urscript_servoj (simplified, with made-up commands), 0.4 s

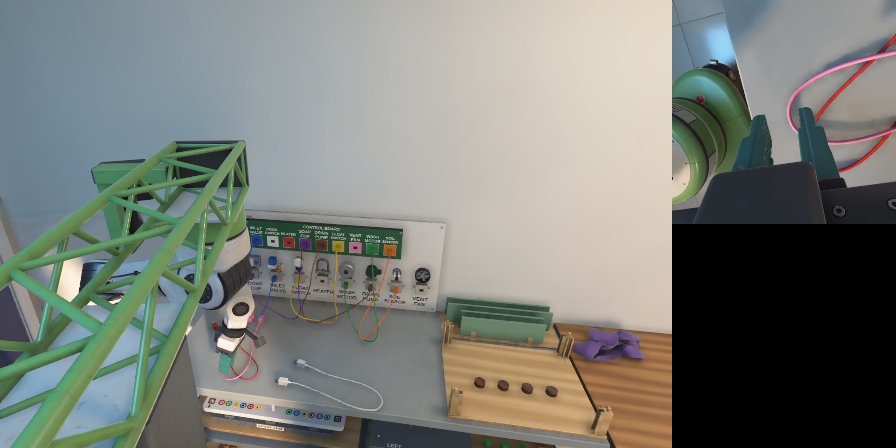R joints -68 76 126 130 -52 -88 -149, 547 70 57, -3 25 -97, 97 -23 -9, 26. Torso joints 538. Base. Camera -387 -212 930, 91 -4 -42, -4 -100 0
servoj([-1.1859, 1.3328, 2.1983, 2.2772, -0.9132, -1.5373, -2.5936])
rq_move(185)
set_torso([0.538])
set_base([0.000, 0.000, 0.0000])

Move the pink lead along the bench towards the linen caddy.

servoj([-1.2205, 1.2513, 2.2405, 2.2166, -0.8183, -1.5367, -2.5373])
rq_move(196)
set_base([0.000, 0.000, -0.0003])
